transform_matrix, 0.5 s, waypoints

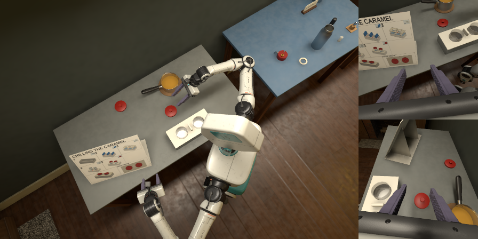R 458 -209 247, 48 51 -71, 73 -69 0, 64. L 397 290 289, 39 -44 -80, -75 -66 0, 66. Base. Camera 106 305 1630, 19 -27 -94, -92 -38 -8
right matrix: 0.490 0.727 0.481 0.458 0.517 -0.686 0.512 -0.209 0.702 -0.002 -0.712 0.247; gripper: 0.064
left matrix: 0.530 -0.751 0.394 0.397 -0.604 -0.661 -0.445 0.290 0.594 -0.002 -0.804 0.289; gripper: 0.066
base: 0.000 0.000 0.000

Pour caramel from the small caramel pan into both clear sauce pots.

right matrix: 0.490 0.727 0.481 0.459 0.516 -0.686 0.512 -0.210 0.703 -0.003 -0.712 0.247
left matrix: 0.531 -0.751 0.393 0.398 -0.605 -0.661 -0.445 0.289 0.594 -0.002 -0.805 0.289
base: 0.000 0.000 -0.164
